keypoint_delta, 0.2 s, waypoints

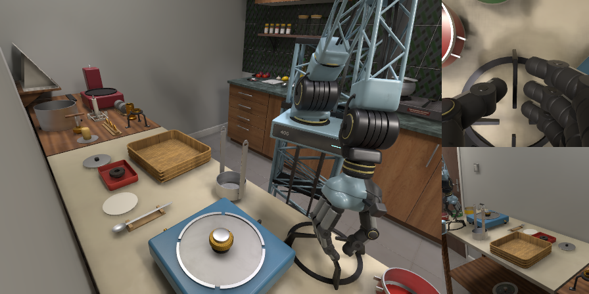R 292 443 358, -8 96 -27, -99 -4 13, 19, tips 0 -22 176, 30 20 178, 0 20 178, -30 19 178. Camera 534, 1 47 88, 100 -3 0

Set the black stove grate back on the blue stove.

R501503496492501504502500503t500502500i500499500m500499500r500498500
